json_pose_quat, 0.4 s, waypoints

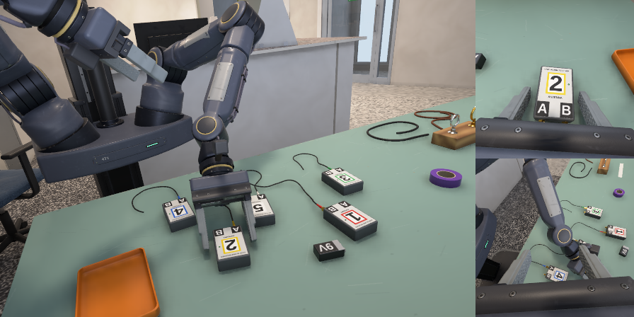R 513 -33 309, -15 73 -67, 98 21 0, 74. L 652 10 20, 68 -34 -65, -45 -90 0, 74. Camera 1022 -207 362, -76 52 -40, 59 80 -9
{"right": {"position": [0.513, -0.033, 0.309], "rotation": [0.316, -0.575, -0.710, -0.256], "gripper": 0.074}, "left": {"position": [0.652, 0.010, 0.020], "rotation": [0.098, 0.884, -0.207, 0.409], "gripper": 0.074}}

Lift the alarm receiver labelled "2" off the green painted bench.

{"left": {"position": [0.653, 0.009, 0.020], "rotation": [0.096, 0.884, -0.208, 0.409], "gripper": 0.017}}
